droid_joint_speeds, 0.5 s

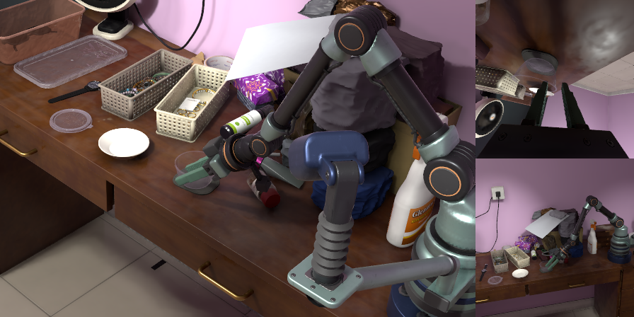R joints -6 43 113 -24 -11, 548 53 795, 74 7 -67, -22 97 -14, 28. Camera -311 1000 1737, 50 -65 -57, -76 -65 7

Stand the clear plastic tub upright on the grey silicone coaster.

[0.00, -0.60, 0.41, 0.18, 0.00, 0.15]
